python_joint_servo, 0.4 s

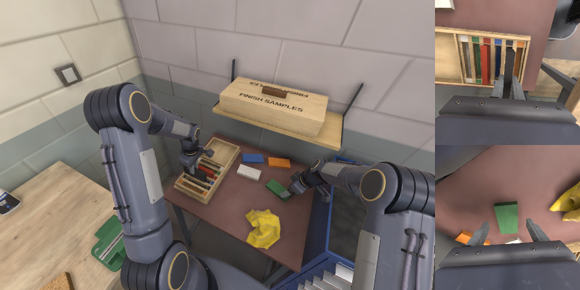R joints -20 62 -18 79 22 36 104, 580 -32 65, 11 32 -94, -94 34 0, 81. L joints 15 27 -8 103 -21 44 -98, 427 371 133, 0 0 -100, -100 0 0, 15. Torso joints 580. Base. Camera 45 41 777, 62 34 -70, 48 -88 0
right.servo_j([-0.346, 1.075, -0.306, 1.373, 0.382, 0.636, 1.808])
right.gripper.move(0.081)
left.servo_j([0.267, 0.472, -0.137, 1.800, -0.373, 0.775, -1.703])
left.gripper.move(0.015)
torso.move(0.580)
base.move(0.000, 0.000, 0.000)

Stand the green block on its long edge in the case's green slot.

right.servo_j([-0.310, 1.149, -0.283, 1.353, 0.396, 0.579, 1.778])
right.gripper.move(0.041)
left.servo_j([0.290, 0.548, -0.146, 1.810, -0.387, 0.683, -1.693])
left.gripper.move(0.000)
